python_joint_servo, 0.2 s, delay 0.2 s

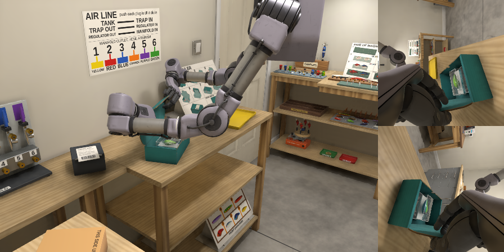R joints 26 13 62 -114 102 18, 515 -139 163, 43 58 -69, -81 58 -2, 13, tips 15 30 125, 21 58 126, 5 59 126, -11 40 66, -27 38 59. L joints 23 13 66 -113 100 21, 508 137 162, 46 -56 -69, 78 62 2, 12, tips 15 -31 125, 21 -57 126, 5 -58 126, -11 -40 66, -27 -38 60. Torso joints 776. Base. Camera 28 1185 638, 25 -89 -38, -96 -27 0
right.servo_j([0.445, 0.230, 1.085, -1.991, 1.788, 0.320])
right.gripper.move(0.013)
right.move_thumb(0.015, 0.030, 0.125)
right.move_index(0.021, 0.058, 0.126)
right.move_middle(0.005, 0.059, 0.126)
right.move_ring(-0.011, 0.040, 0.066)
right.move_little(-0.027, 0.038, 0.059)
left.servo_j([0.395, 0.234, 1.157, -1.970, 1.750, 0.374])
left.gripper.move(0.012)
left.move_thumb(0.015, -0.031, 0.125)
left.move_index(0.021, -0.057, 0.126)
left.move_middle(0.005, -0.058, 0.126)
left.move_ring(-0.011, -0.040, 0.066)
left.move_little(-0.027, -0.038, 0.060)
torso.move(0.776)
base.move(0.000, 0.000, 0.000)

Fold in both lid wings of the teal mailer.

right.servo_j([0.409, 0.236, 1.130, -1.961, 1.749, 0.368])
right.gripper.move(0.000)
right.move_thumb(0.016, 0.042, 0.122)
right.move_index(0.021, 0.050, 0.124)
right.move_middle(0.005, 0.053, 0.124)
right.move_ring(-0.011, 0.041, 0.065)
left.servo_j([0.364, 0.238, 1.201, -1.951, 1.720, 0.428])
left.gripper.move(0.000)
left.move_thumb(0.016, -0.048, 0.119)
left.move_index(0.020, -0.047, 0.122)
left.move_middle(0.005, -0.049, 0.121)
left.move_ring(-0.011, -0.040, 0.064)
left.move_little(-0.027, -0.038, 0.058)
